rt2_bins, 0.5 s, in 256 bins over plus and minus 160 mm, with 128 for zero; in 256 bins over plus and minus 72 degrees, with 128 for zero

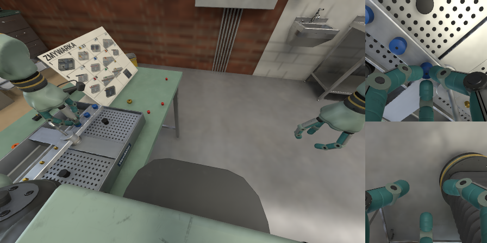R 411 -382 103, 0 0 -100, -87 50 0, 48, tips 0 -32 147, 28 16 147, -28 16 147. L 298 465 126, 0 0 -100, -27 -96 0, 10, tips 0 13 146, 11 -7 146, -11 -6 146. Base. Camera 98 15 472, 62 12 -78, 20 -98 0

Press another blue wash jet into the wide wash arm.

0 128 127 128 128 128 128 168 128 128 128 128 128 128 128 128 128 127 127 116 128 128 128 255 128 125 127 124 130 127 132 130 126 128 128 128
